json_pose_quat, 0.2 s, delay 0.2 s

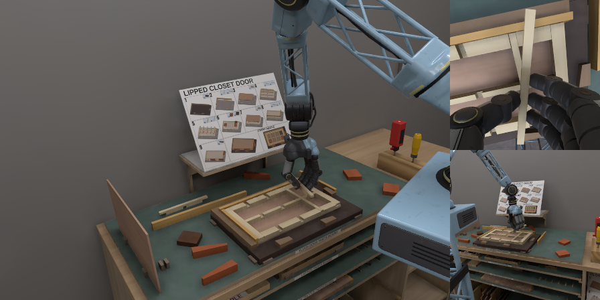R 590 -189 975, -4 -6 -100, -48 -87 7, 7, tips 0 -18 176, 30 13 178, 0 12 178, -30 12 178. Base. Camera -25 807 1610, 64 -65 -40, -72 -69 -5
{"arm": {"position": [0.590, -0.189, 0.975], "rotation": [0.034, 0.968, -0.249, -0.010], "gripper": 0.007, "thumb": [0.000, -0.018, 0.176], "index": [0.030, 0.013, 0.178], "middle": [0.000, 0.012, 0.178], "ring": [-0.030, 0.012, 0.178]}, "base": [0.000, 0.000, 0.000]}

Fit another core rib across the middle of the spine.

{"arm": {"position": [0.590, -0.114, 0.955], "rotation": [0.032, 0.990, -0.139, -0.010], "gripper": 0.000, "thumb": [0.000, -0.004, 0.170], "index": [0.030, 0.005, 0.175], "middle": [0.000, 0.005, 0.174], "ring": [-0.030, 0.004, 0.174]}}
